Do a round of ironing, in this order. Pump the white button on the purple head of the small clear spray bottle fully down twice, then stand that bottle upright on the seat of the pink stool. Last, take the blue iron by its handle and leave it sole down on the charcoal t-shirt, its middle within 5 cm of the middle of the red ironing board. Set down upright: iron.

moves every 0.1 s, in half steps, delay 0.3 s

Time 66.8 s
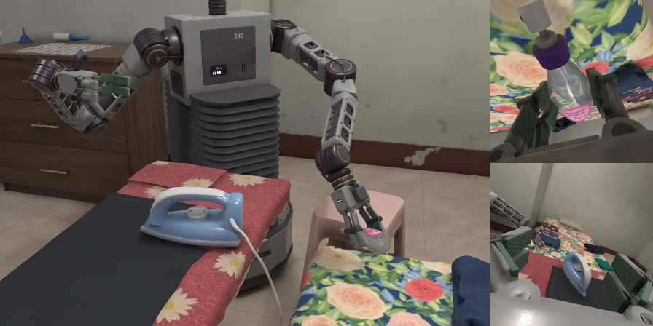C523 R410575545590507456458487410112e356631652 L575673514536577447583500556055e575593637

R501454503e499456497 L501454503e492460497
R501456503e500456500 L501456503e492460497
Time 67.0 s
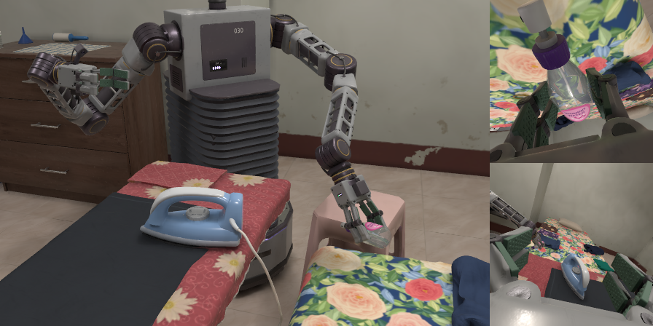C523 R410571545590507456458487410112e356626652 L575668514536577447583500556055e575588637

R502466504e502458504 L501466503e488466497
R502480504e503474502 L499480502e488480497
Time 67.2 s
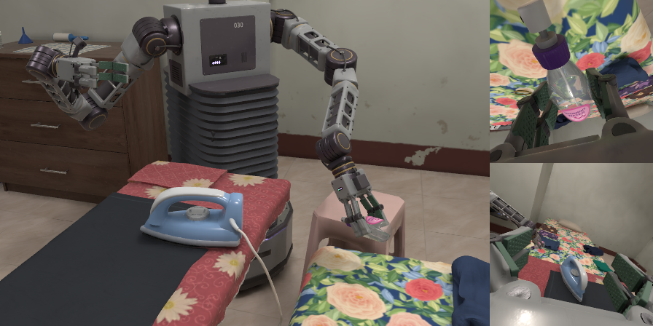C523 R410566545590507456458487410112e356622652 L575664514536577447583500556055e575584637

hold
hold
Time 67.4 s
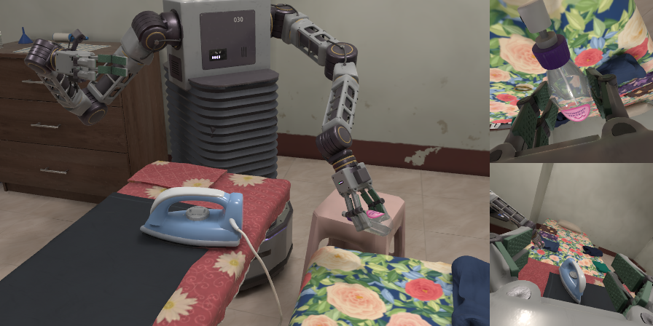C523 R410562545590507456458487410112e357617653 L575660514536577447583500556055e575579637

hold
R501494503
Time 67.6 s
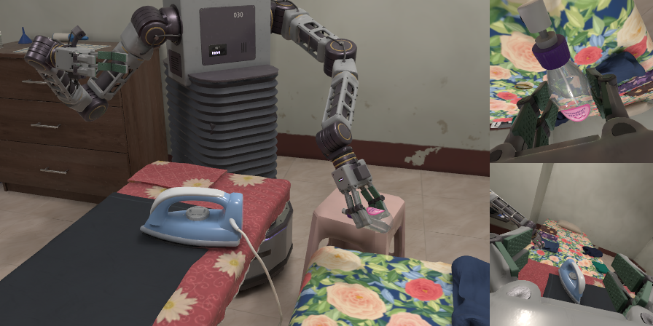C523 R410561545590507456458487410112e357614654 L575658514536577447583500556055e574576637

R501494503500500500496
R512500501 L501496506499496504500
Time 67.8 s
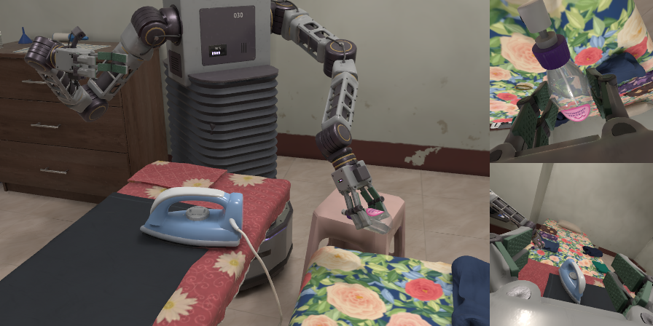C523 R410561545590507456458487410112e357614654 L575659514536577447583500556055e574577637

R527508496501500503487 L500500507498492511500
R556524492502500504500 L498504511494484523500
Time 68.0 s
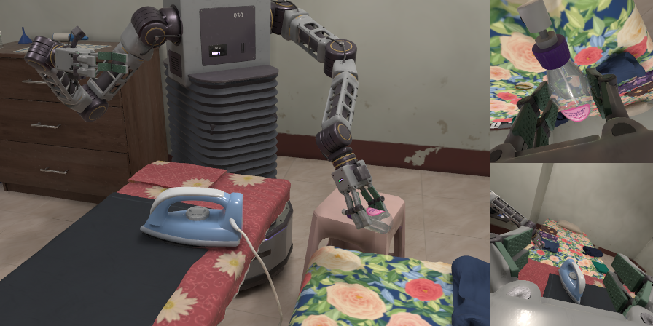C523 R410561545590507456458487410112e357614653 L575658514536577447583500556055e574577637

R587538486504500505484 L494510513493474536500
R610548482504502508500 L493514514492466548500
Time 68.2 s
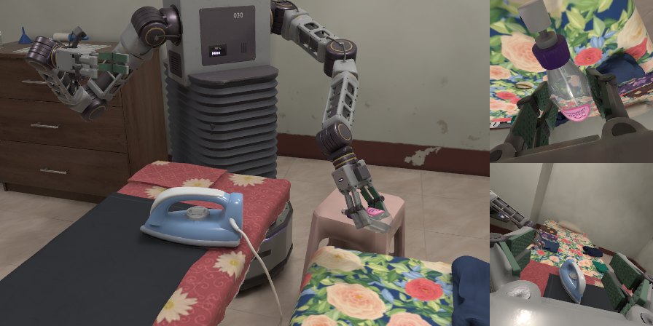C523 R412562545590507456457487410106e357614653 L575659515535577448581502558055e575577637

R619554481504502508483 L492516519493462550500
R622556480504502508500 L493514517492462552500
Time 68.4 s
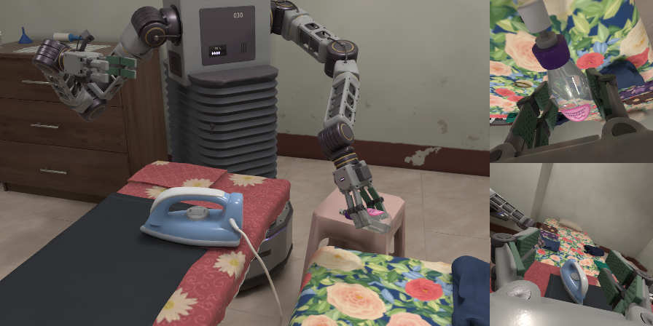C523 R418565543590509457458487410096e357614653 L575660516532579448577511563055e576577638

R623558481504502508485 L491516518489462553500
R622556480504502508500 L493516514490462551500
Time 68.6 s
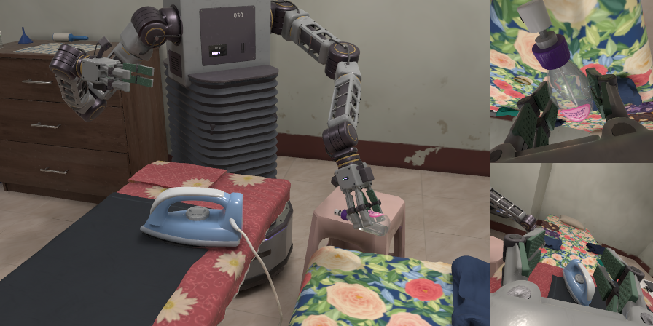C523 R430571541589512456458488410083e356614652 L574662517524583450565525572055e577579639

R619554481504502508500 L493516514491462549500
R612552481504502508488 L495512511491464549500
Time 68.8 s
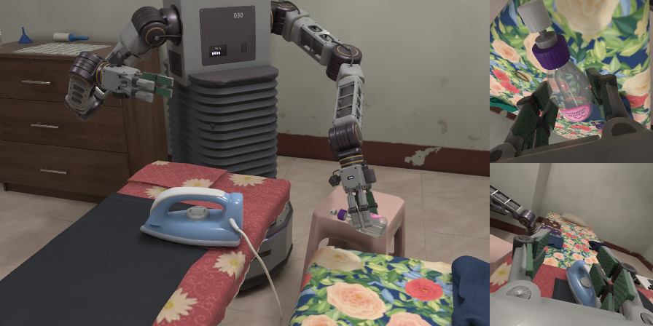C523 R443577539589515456458488410071e355612648 L573663518515585450548538579055e579581641

R603550482504502508500 L496512509492468545500
R598546486504502508484 L496512509491470542500
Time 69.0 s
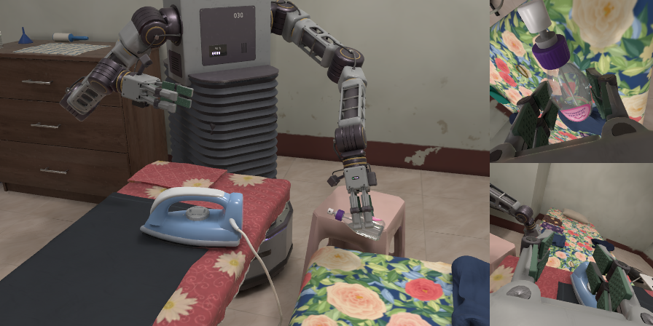C523 R455583536588518456458488410063e354610642 L572666520507585448528548583055e581584644

R596548490508502510500 L494512508491470542500
R595550494510502514500e562528433 L496512509491470542500
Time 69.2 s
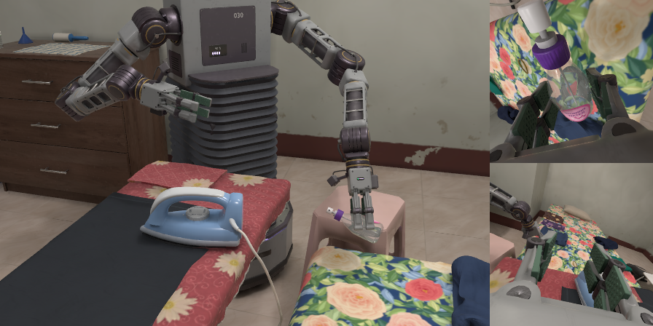C523 R467589534587521456458489410051e353607634 L572667521499584446509554584055e582587647

R598556498512502518488e581542441 L496512509493468543500
R600564505516504523500e595546444 L494512508492466545500
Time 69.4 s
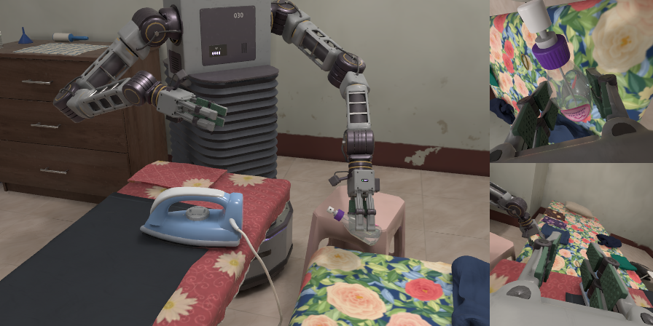C523 R477594532587524456457489410039e355606626 L571669521493582443491556582055e583590649

R603568508518504527484e605542443 L494512508491466547500
R609574510520504531500e619540445 L496514509491464549500
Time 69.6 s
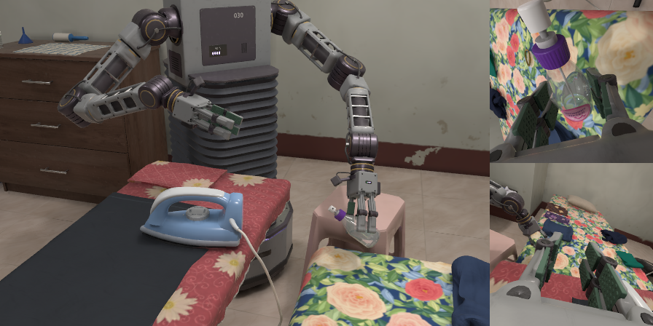C523 R487600531585530457457491410036e360608619 L571671522487579440473556579055e584592652

R611576510522504532490 L496516509490462551500
R613576511521504533500 L494516508490462551500
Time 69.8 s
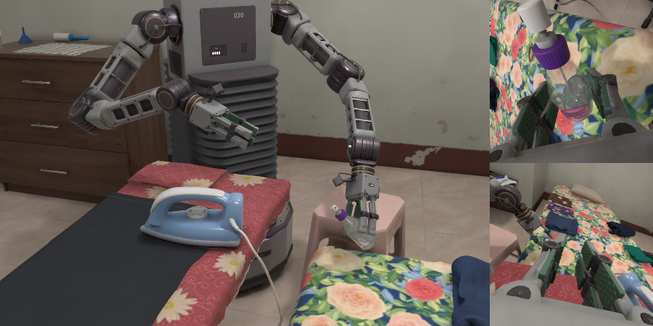C523 R497607532581540458457492410025e369613614 L570672522483575436455552573055e584596654

R612576512521504533500 L494520508490462551500
R612576512519506532500 L497522505489462553500
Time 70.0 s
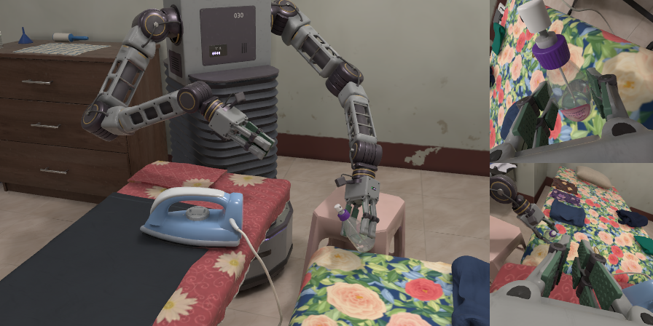C523 R508615532576551460456494410012e381617609 L570674523478569431437544564055e584599657

R608576512520506531493 L498528503491464549500
R603576508520504528500 L498532503493466543500
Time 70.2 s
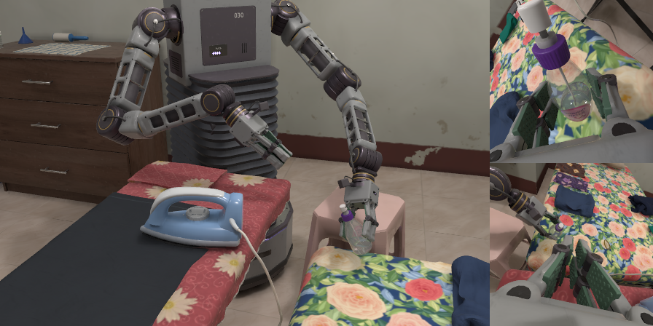C523 R520624533569563463456496411007e394619603 L570677524476562426422533553055e583604660

R590572505516504523500e623482486 L497528501493474532500
R568566500511502517500e593486497 L499524502495484518500
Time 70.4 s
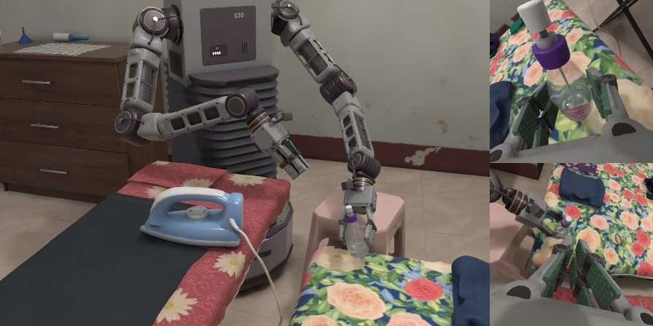C523 R531632534561572467454498411005e408619599 L570680524476555420410518540055e580608663

R543556497506502509500e560488500 L499516502497494508500
R522540496e529488496 L498510503
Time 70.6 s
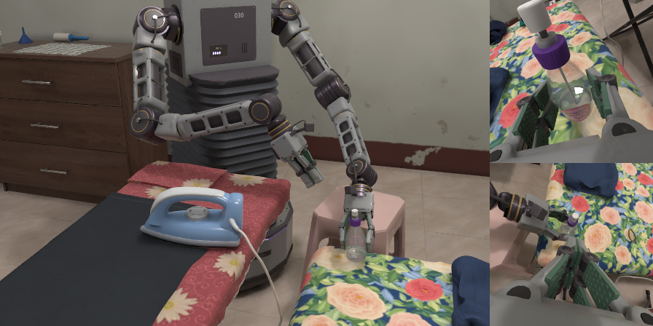C523 R542641534553580471453499412000e421618596 L570684524477550416404505529055e575613664

R512520496e512490493 L496502502500500500500
R503506499
